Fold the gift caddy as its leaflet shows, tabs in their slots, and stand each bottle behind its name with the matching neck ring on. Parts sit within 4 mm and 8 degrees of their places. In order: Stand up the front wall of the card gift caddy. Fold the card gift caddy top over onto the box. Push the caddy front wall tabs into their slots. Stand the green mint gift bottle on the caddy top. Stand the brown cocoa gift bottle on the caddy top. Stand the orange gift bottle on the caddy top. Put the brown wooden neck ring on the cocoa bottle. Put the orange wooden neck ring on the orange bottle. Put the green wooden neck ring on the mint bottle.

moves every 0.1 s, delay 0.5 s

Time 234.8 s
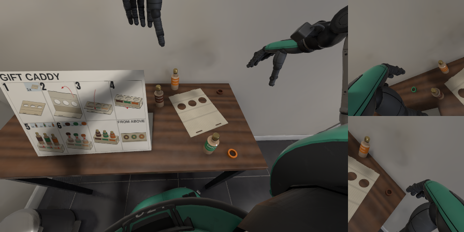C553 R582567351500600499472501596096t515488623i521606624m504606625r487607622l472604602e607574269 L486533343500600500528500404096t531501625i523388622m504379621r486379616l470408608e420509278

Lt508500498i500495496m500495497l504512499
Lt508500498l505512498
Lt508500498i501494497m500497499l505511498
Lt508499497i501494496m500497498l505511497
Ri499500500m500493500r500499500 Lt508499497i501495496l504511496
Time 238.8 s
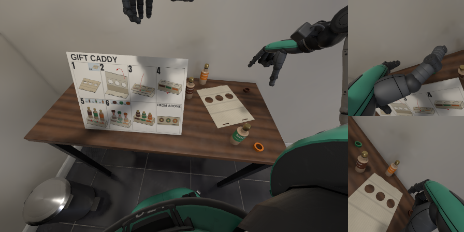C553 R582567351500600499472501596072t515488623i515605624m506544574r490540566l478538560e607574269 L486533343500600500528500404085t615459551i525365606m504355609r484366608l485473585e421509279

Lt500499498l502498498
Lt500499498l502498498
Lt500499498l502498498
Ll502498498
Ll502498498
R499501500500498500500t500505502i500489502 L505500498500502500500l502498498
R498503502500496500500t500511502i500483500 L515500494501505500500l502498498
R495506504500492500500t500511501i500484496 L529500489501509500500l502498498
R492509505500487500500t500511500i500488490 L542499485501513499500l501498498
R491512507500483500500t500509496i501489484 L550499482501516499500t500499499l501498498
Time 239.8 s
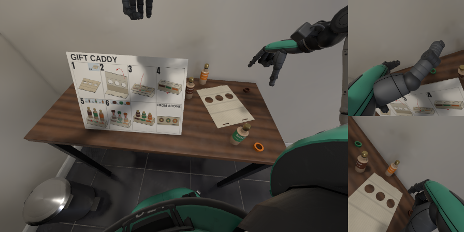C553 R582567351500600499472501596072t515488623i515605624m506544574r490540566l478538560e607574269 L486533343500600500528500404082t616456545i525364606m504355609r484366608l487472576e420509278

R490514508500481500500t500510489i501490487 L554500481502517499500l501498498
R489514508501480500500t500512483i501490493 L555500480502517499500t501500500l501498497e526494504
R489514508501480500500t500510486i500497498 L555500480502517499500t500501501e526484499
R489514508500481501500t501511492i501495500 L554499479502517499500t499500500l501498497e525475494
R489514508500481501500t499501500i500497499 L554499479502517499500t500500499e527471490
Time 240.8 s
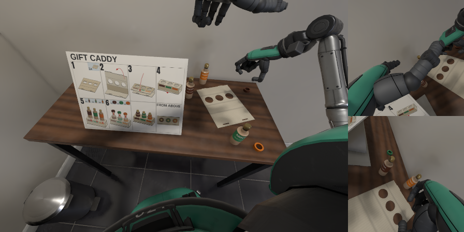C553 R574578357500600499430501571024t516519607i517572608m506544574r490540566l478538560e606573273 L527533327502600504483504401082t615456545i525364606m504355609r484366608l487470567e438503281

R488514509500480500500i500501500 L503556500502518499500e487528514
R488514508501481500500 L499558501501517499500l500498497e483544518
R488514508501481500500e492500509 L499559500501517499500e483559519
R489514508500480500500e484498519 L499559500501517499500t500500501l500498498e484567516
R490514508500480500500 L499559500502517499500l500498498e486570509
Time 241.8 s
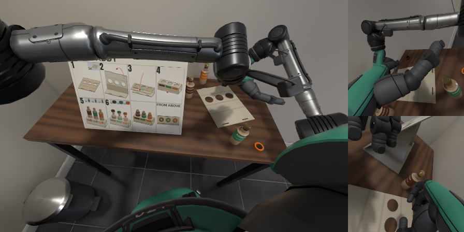C553 R563592366500600500400500508019t517523607i517571607m506544574r490540566l479539560e597569288 L548574320508599507428511432082t616456546i525364605m504355609r484366608l485465560e442519286

R494529504 L500543499t500499500l499498498e503534489
R496531502 L500536500t500500499e504529489
R498525501500500499500 L500527500500500500500t500501500e504520492
R500516500 L500516500t500501500
L500507499
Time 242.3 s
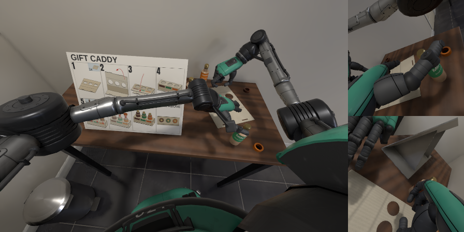C553 R558599369500600500402500478019t517523607i517571607m506544574r490540566l479539560e588567298 L548600320512599507412514454082t616456545i525364606m504355609r484366608l484462557e439551283

hold
hold
hold
R500500500 Lt500499499
R501501500 L500500500
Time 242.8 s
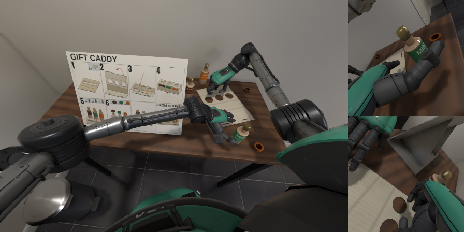C553 R557612370500600500404500473019t517523607i517571607m506544574r490540566l479539560e584569299 L548616320513599506410514458082t616457545i525364606m504355609r484366608l483461555e440563279

R502507500 L500505499t500499500
R504513501500501501500 L501510498500501501500t500500501e503510495
R505517501 L502511498e504513493
R505517501500501500500 L502508499e504511494
R503514500 L501504499e501506496
R501511500
R500508500
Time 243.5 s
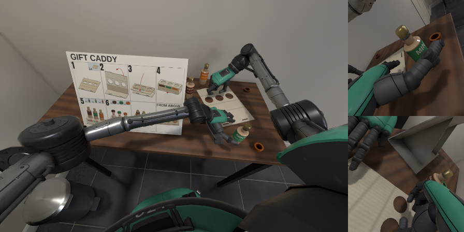C553 R557613370500600500404500473019t517523607i517571607m506544574r490540566l479539560e584569299 L548617320513599507410514458082t616456544i525364606m504355609r484366608l483461555e440564279

R500507500
R500504500
hold
hold
hold
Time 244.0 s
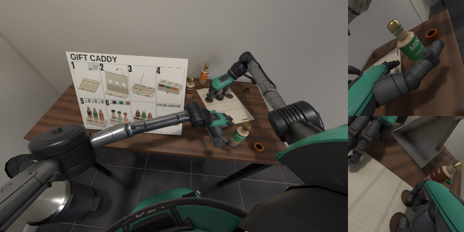C553 R559621371500600500403500474019t517523607i517571607m506544574r490540566l479539560e583570299 L548621319512599507410513459082t616456545i525364606m504355609r484366608l483461555e442568277

R500500500
R500501500
hold
Ri499500501
hold
hold
Rt501505500i501495501
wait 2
Rt500502500i500495500
Rt500502500i500495500
Ri500495500
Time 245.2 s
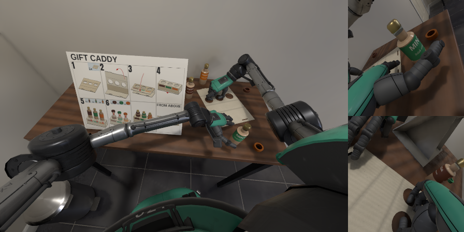C553 R559623371500600500403500474019t517523607i517570607m506544574r490540566l479539560e583570299 L548621319512599507410513459082t616456545i525364606m504355609r484366608l483461555e442568277

Rt500503499i500495500
Rt500504500i500495501
Rt500503500
Rt501502499i501498499r500500499l500500499
R501501500t501506496i501495496m500500497r500500497l501500497
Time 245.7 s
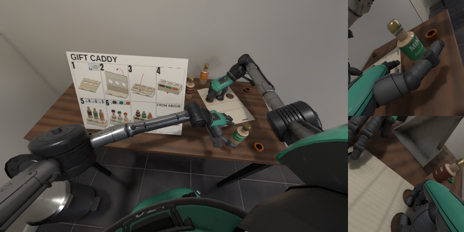C553 R559623371500600500403500474009t517529607i518562608m506544574r490540566l479539560e583570299 L548621319512599507410513459082t616456545i525364606m504355609r484366608l483461555e442568277

Rt502509495i502492495
Rt501507496i501493496m500500497r500500497l501501497
Rt501505497m500500497r500500497l501500498
Rt500506496i501492496m500500497r500500497l500500498
Rt500503498i501495498m500500497r500500497l500500498
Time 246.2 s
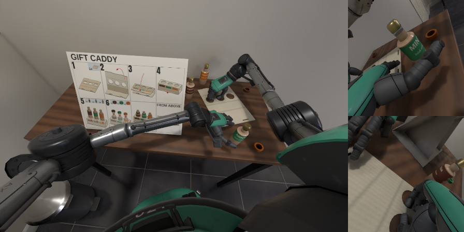C553 R559623371500600500403500474006t517530607i518560608m506544574r490540566l478539559e583570299 L548621319512599507410514459082t616456545i525364606m504355609r484366608l483461555e442568277

Rt500502498i501496498m500500497r500500497l500500498
R500499500502500500500t500504497i501494497m500500497l500501498
R500497499504500501500t500502498i501495498m500500497r500501497l500501498
R501496498505499502500i501496498m500500497r500501498
R504497495503497501500m500501498r500501499l500501499
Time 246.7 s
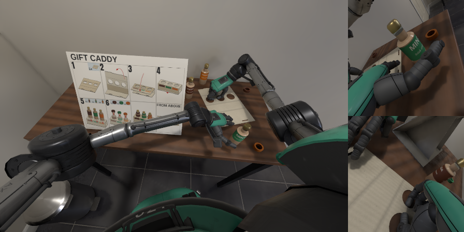C553 R559623371500600500403500474006t518531607i518560608m506544569r490540561l479540555e583570299 L548621319512599507410513459082t616456545i525364606m504355609r484366608l483461555e442568277

R508499492501494501500r500502499
R512500490500491500500
R513500490500490500500
R510499490500491500500
R506499493499494500500
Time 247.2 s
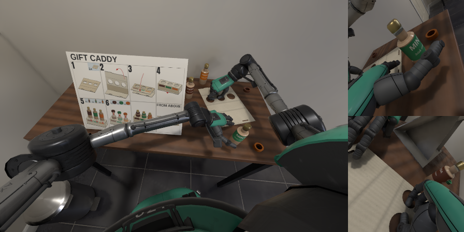C553 R559622370499600505404500473006t518531607i518560608m506544564r490541557l478541552e585571297 L548621319512599506410513459082t616456545i525364606m504355609r484366608l483461555e442568277

R503500497
hold
hold
hold
L500503500
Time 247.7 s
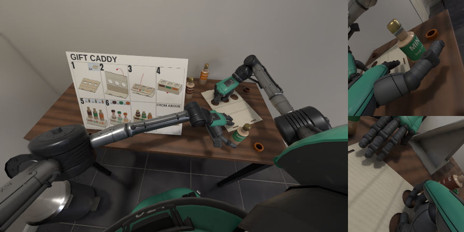C553 R564622366497600505409500460006t518531607i518560608m506545563r490542557l478541552e588571295 L548621319512599506410513459082t616456545i525364606m504355609r484366608l483461555e442568277

L499506500
L499509500
R500498500501500500500 L499511500
R500495499505500502500 L500512500
R501492498509500504500 L500511499501501500500m501500500
R502490497512500506500 L500508499m501501501r500501501
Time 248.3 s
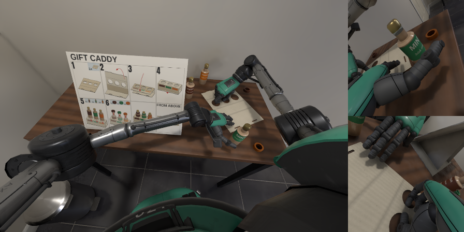C553 R565622365498600504409500459006t518531607i518561608m506545563r490542557l478541552e588571295 L548621319512599507410513459082t616456545i525364606m504355609r484366608l483461555e442568277

R502489496513500507500 Li501496496m502503504r500503503
R502488496514500507500t500503498i500495498r499501500 Li502496495m502504505r501506504
R502487495514500507500t500502498i500496498l500500499 Li502496495r501508506
R502487494515500507500t500503498i501495498 Li501500500m502508507r500508506
R503487493516500507500t500503497m500500499r500500499 Li499500500m501509507r500509507
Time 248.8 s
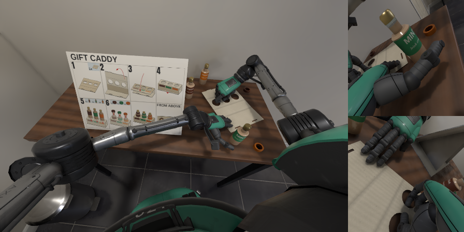C553 R565621365495599511409500459006t518531607i518560608m506545563r490542557l478541552e591572292 L548626320513599507410515459083t616456545i525364605m504353608r484365607l483461555e442571275

R503487493516500508500t500504497i501494497 Li499501501m501508506r499510507
R504488492516500508500t500506496i501492496 L498506499i499501501
R504490492516500508500t501507498i501494498 Lm500505504r498507505
R504491492515500507500t500499502i500501503m500499512r500497510l501498509 Lm501505503r498506503
R503494495510500505500t500501503i500499503 Lm501504503r499505503
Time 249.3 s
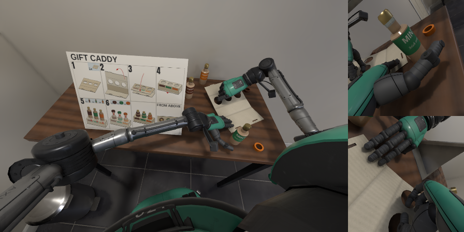C553 R565615364484592535409500459006t518531607i518560608m506545563r490543557l478541551e599575279 L549626320515599509410517460084t616456545i526362603m505353609r485366608l483461555e442571275

Rt500501503 Lm502504503r500504502
Rt500503501 Lr501503503
R500500501500500500500t500504500 L500500501500500500500
Rt500505500i500499500 Li500498498m503505505r501504504
Rt500503498i500497498m500500499l500500499 Li500499499m502505505r501504504
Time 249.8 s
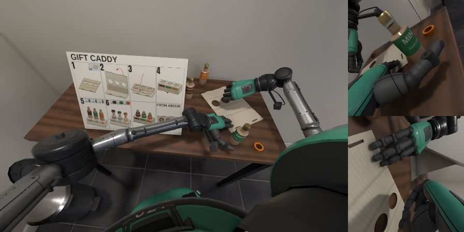C553 R567608361473576560409500459000t518538604i520552605m506544565r490542558l478541552e602581264 L549626320515598509410517460082t616456545i525364605m504355610r484367609l483461555e442571275

Rt501506496i501493496m500500497r500500497l500500497 Lm501503504r500502502
Rt501509494i502490494l501500497 Li500501501m500502502r499501500
Ri502491495m500500498 Lm499500500r499499498
R500501500498500499500t501504497i501496497 L499505499498500503500m498498497r498497496
R500501501496500498500t500494499i499508499m500500501r500500501l500500501 L498507498496500505500m497496495r498497496
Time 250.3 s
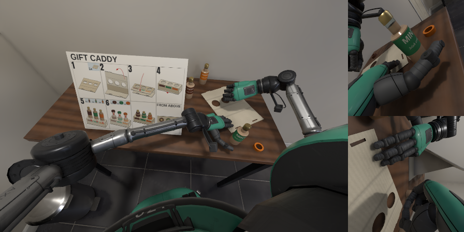C553 R567607361472573563409500459000t518540607i519552608m506544574r490540566l479539560e602582262 L549626320516598510410519460082t616456545i525363605m505356610r485367609l483461555e441572275

R499501502492500497500t499487499i498518500m500500502r500500502l500500502 L498507498496499505500m497497495r499498498
R499502504489500495500t499483501i498520501 Li501499499m499501500r500501502
R499503505486501494500t499487502i498514501m500500502r500500502l500500502 Li502499498m500506505r502504505
R499503506484501493500t500493501 Li502498498m502507507r502504505
R499503506483501493500t500498500 Lm503505506r503506506
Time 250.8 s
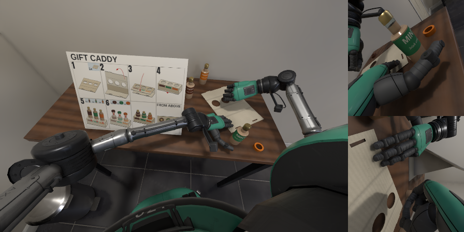C553 R567607361472573562409500459000t518540606i519550607m507544571r490540563l479539557e602582263 L549626320515598509410518460082t616456545i525364605m504354609r484366607l483461555e442571275

R499504506484501492500 Lr503509508
R499504505484501493500i500499500 Li501499499m503504505r502512509
R499504505484500493500 Lm502505506r501510508
R499504506484500493500 Lm501507507r500508506
R498504506484501493500 Lm499510509r499506505
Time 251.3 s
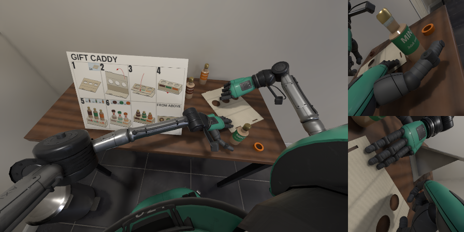C553 R567609362479586546408499460019t517523607i517571607m507543574r490540566l479539559e603576272 L549626319514599508410515459085t616456545i526361603m504351605r484362605l483461555e442571275

R499503505487501494500 Lm499508507r499505503
R499502504490500495500 Lm498506505r498503502
R500501503494500497500 Lm499504503r499502501
R499501502497500498500 Lm499503502r500504503
Lm500503502r501506504
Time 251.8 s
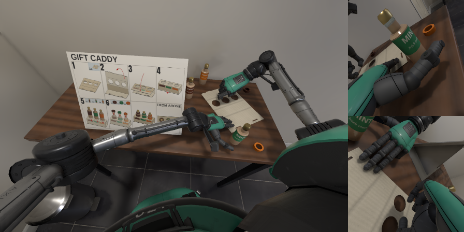C553 R567611363490597522408499460019t517523606i517571607m507544574r490540566l479539559e598571287 L549626320514599508410516459086t616456545i527359601m505352608r485364607l483461555e442571275

Lm501505504r502508506
Lm502508507r503511508
Lm503511509r503511508
Lm503512510r503511508
R501507501499500500500 Lm502512510
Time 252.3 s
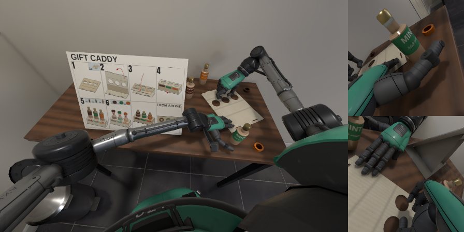C553 R566612364498600503408500461019t517523606i517571607m507544574r490540566l479539559e592568295 L549626319514599508410516459086t616456545i527359601m503351607r483363606l483461555e442571275

R502516502 Lr502509507
R501520503 Lm501511509
R500517502 Lm500512509r501508506
R500513501
R500511501 Lm499512509r500508506
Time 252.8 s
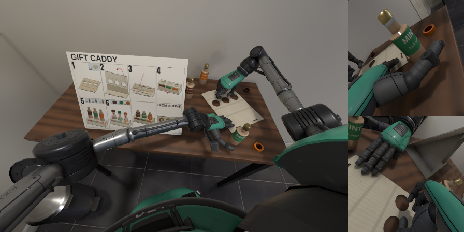C553 R566613365499600503408500461019t517523606i517571607m507544574r490540566l479539559e591568295 L549626320514599508410516459085t616456545i527359601m505354608r485365607l483461555e442571275

R500508501 Lm499512509
Lr500508506
hold
Lr502508506
L497508499497500504500m501512509
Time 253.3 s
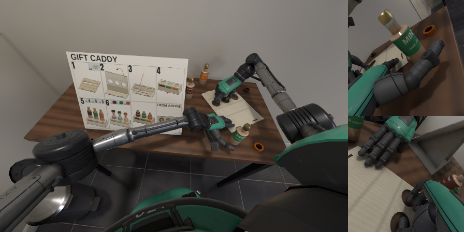C553 R567621365499600502408500461019t517523606i517571607m507544574r490540566l479539559e589569296 L549626319515599508410517459084t616456545i527359601m505354609r485366608l483461555e442571275

Lm502511509r503508505
R500501500 Lr504506504
Lm503511508r504505503
R500502500 Lm503510507
Rt500501500 Lm502509507
Lm501510507r501506504
Lm500511508r500507505
Lm499511509r499508506
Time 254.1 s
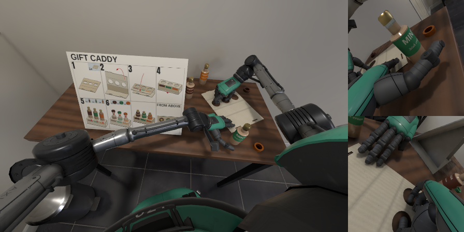C553 R567623365499600502408500461019t517523606i517571607m507544574r490540566l479539559e588570296 L549626319515599508410517459084t616456545i527359601m504355610r484366608l483461555e442571275

Rt500501500i500499500 Lm498510508r499508507
Rt501505500i501495500 Lm499509508r499507506
hold
Ri500495500 Lm501509508r501508506
Rt500502500i500495500 Lm502510508r503508505
Ri500501500 Lm503510508r503506504
Rt500502500i500501500 Lm504508506r504505503
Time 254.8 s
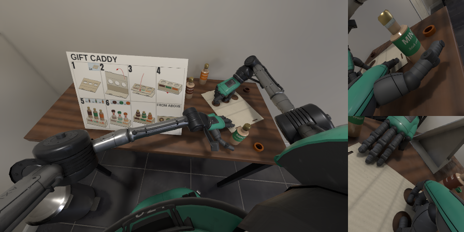C553 R566623365499600502408500461019t517524606i517571607m507544574r490540566l479539559e588570296 L549626319515599508410517459084t616456545i527359601m504354609r484366608l483461555e442571275

Rt500503500 Lm503507505r504506504
Rt500503500 Lm503507505r503506504
Rt500503500 Lm502508506r502507505
Rt500503500 Lm500509507r500508506
Lm499511508r499510507
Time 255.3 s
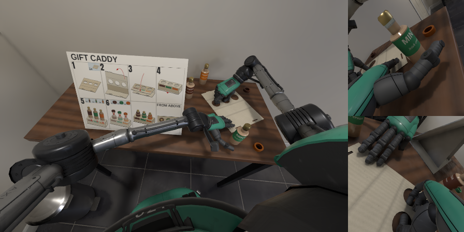C553 R566623365499600502408500461011t518529606i517566608m507544574r490540566l479539559e588570296 L549626319515599508410517459084t616456545i527359601m504354609r484366608l483461555e442571275

Lm498511509r498510508
Rt500501500 Lm498509508
Rt500501500 Lm499507507
Rt500501500 Lm500508507r501509506
Lm501508507r502508505
R501502501t500499499i500497499m500500499r500501500 Lm503509507r503506504
Rt500501498i500496498m500500497r500500497l500500497 Lm504507505r504506504
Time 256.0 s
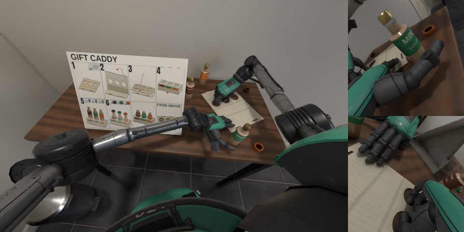C553 R566623365499600502408500461006t518534607i517566608m507544574r490540566l479539559e588570296 L549626319515599508410517459084t616456545i527359601m504354609r484366607l483461555e442571275

R500502500l501500497 Lm504506504r505506504
Rt501502499i501496499m500500497r500500497 Lm504506504
Rm500500497r500500497l501501498 Lm502508506r503508506
Rt500501500i500498500m500500497r500500497l500500498 Lm500509507r501510507
R501502500i500498500m500500497l500500498 Lm498510508r499511508
Rt500502499r500501498l500501498 Lm497508507r498512508
R501501501r500502499l500501499 Lm497506506r497511508
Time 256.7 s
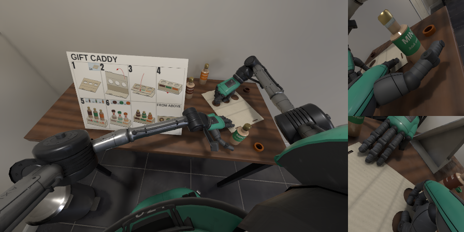C553 R567624365499600502408500461004t518535605i518565606m507544572r490540564l479539557e588570296 L549626320515599508410517459085t616456545i527359601m505353608r485365607l483461555e442571275

hold
Rm500500501r500501501l500500501 L497508500r500510507
Ri500497499 Lm501506506r502510507
Lm503507506r504510507
Lm504508507r505510507
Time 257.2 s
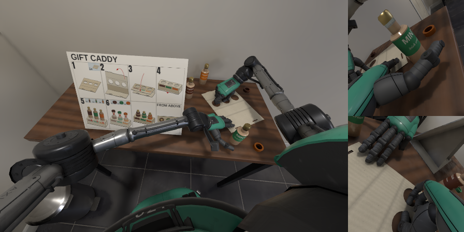C553 R566624365499600502408500461004t518535606i518564607m507544568r490540560l479540555e588570296 L549626320515599508410517459084t616456545i527359601m505354609r485366608l483461555e443571275

Lm505507505r506510507
R501499500503500502500 L498509499m504505504
R501495499508500504500 L498510499m503504502
R501490499512500505500 L498510498m501504503r501509506
R502488498514500506500 Lm498505503r499509506
R502488497514500507500 Lm496507505r497509506
R502488497514500507500 Lm495508507r496511507
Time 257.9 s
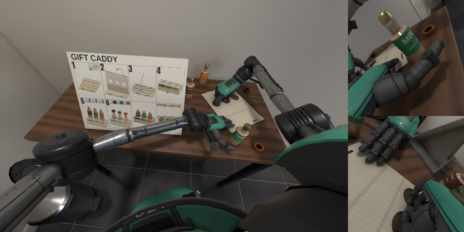C553 R567623365499600502408500461004t518535605i518564607m507544568r490542561l478541555e588570296 L549626320515599508410517459085t616456545i527359601m505354609r485366608l483461555e442571275

R502488496515499507500i500498500 Lm495507507r496512508
R503487495516499508500 L497509500m497505505r497511508
R503487494516500508500t500503498 Lm499505506r500509507
R504488493516500508500i500498499 Lm502506506r502508506
R504488492517500507500t500504498 Lm505508507r505508507
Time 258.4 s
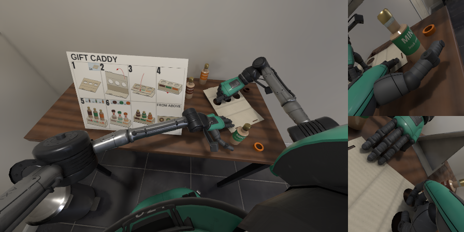C553 R567620365492598519408500461004t518535606i518564607m507544568r490542561l478541555e596573286 L549626320515598509410517459085t616456545i527359601m505353607r485365607l483461555e442572275

R504489492517500507500 Lm506507506r506508507
R504489491516500508500 Lm506506504r506509507
R504490491516500508500 Lm504505503r503509506
R505491490516500507500 Lm501504503r500506504
R505491490515500507500 Lm498507505r497505504
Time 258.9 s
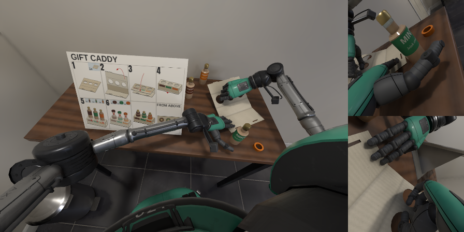C553 R567612364479585548408499461004t518534606i518563607m507544568r490542561l478541555e603576272 L549626319515598509410518460085t616456545i527359601m502353609r482365607l483461555e442572275

R505492490514500506500 Lm495509508r495507505
R505493490514500506500i500498500 Lm494512509r494508506
R504495491513500506500 Lm494510509r494509506
R504496491512500506500 Lm496510508r496510507
R503497494509500504500t500505497 Lm499509508r499511508
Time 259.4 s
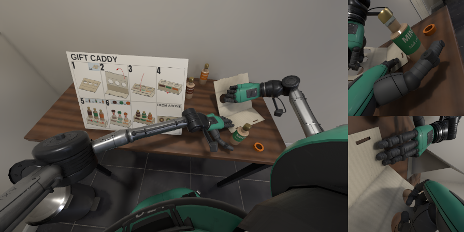C553 R569606360469564570408499461004t518534607i518563607m507544568r490542561l478541555e602583257 L549626320515598509411518459085t616456545i527359601m507352607r487364606l483461555e442572275

Ri500498499 Lm502510508r502512508
Lm505510508r505512508
Lm507510508r507512508
Lm507510508r507511507
R500500500 Lm506509508r506510507
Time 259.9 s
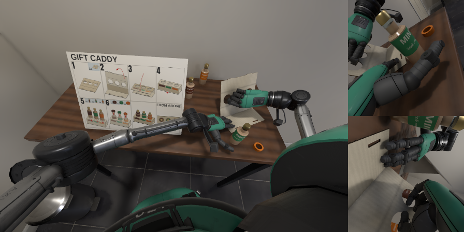C553 R571602355463541583408499460004t518534607i518563607m507544568r490542561l478541555e595590247 L549626319515598509410518460085t616456545i527359601m501353608r481365607l483461555e442572275

Rt500503499i500500503m500500501 Lm503509507r503509507
Rt501494509i498510513m499497513r500497507l501498502 Lm499509508r499508506
Rt499477517i499527518m498515542r499500532l503494516 Lm495510508r495509507
Rt491460515i501535513m497548553r497530557l500508543 Lm492511508r493510507
Rt497464508i504531503m498561540r495561552l495543550 Lm491511508r492511507
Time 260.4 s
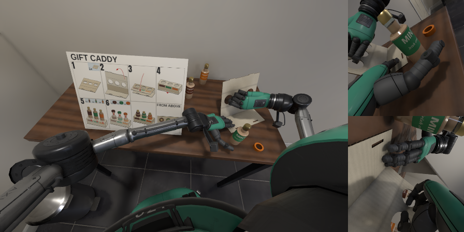C553 R571602355463537585408499460004t518534607i518563607m507544568r490542561l478541555e594591246 L549626320515598509410518460084t616456545i527359601m506354609r486366608l483461555e442572275

Rt499476500i504516499m499548516r498559528l491564531 Lr494511507
Rt502490498i503506499m500521502l494551507 Lm496511508r497511507
Rt500495499i502502500m500508500r501514498l498525495 Lm500511508r502510507
Rr501509499l499511495 Lm504510508r506510507
Rr500506499 Lm508510508r509510507
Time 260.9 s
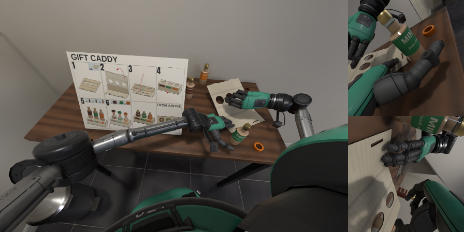C553 R571602355463537585408499460045t517513624i517589625m505556610r489541595l481534574e594591246 L549626319516598509410518460084t616456545i527359601m504354609r484366608l483461555e442572275

Rt500504501i500499500m500499499r500499500l499502499 Lm509510508r510510506
R500500501498502500500t500509502i500494501m500493500r500491500l500496503 Lm508510508r508510506
R499498502497504501500t500514502i500489501m500489500r500489500l501493504 Lm504511508r505510507
R499495503494507502500t500512501i500492500m500488500r500489500 Lm499511509r500510507
R498492504491510503500t500508500i500495499m500489500r500489500l500492503e505497495 Lm495512509r495510507
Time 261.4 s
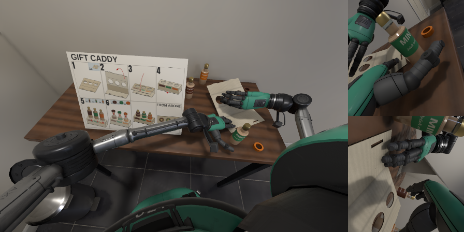C553 R571602355463538585408499460096t515488623i521606624m504605626r487604622l473600604e594591246 L549626319516598509410518461084t616456545i527359601m502355610r482367608l483461555e442572275

R498491504489513503500i500493499m500489500r500489500l500489503 Lm491512509r492510507
R497491504488514503500i500491499m500488500r500489500 Lm490512508r491510507
R497490505487515503500t500501498i500490500m500488500r500488500l500490501 Lm491512508r492510507
R496491506487514504500t500508500i500489500m500488500r500488500l500488500 Lm495511508r496509507
R497491506487514504500t500511500i500488500m500493500r500495500l500488500 Lm500510508r501509506
